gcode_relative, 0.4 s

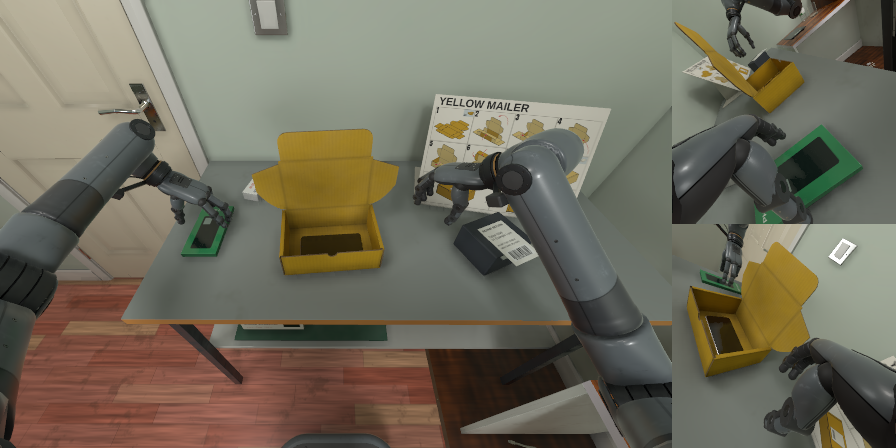R 553 -216 151, 7 7 -99, 77 63 10, 60, tips 17 9 124, 27 85 125, 6 85 125, -16 85 121. L 617 348 47, 0 0 -100, 1 100 0, 96, tips 17 12 122, 29 -105 124, 6 -107 125, -13 -40 66. Base. Head 0 47. Camera 130 0 555, 68 0 -73, 0 -100 0

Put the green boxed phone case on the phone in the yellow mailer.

T1 G91 G1 X0.0 Y0.0 Z0.0 A0.0 B0.0 C0.0 S60.1
T2 G91 G1 X0.2 Y-1.5 Z-13.7 A0.0 B0.0 C0.0 S95.7
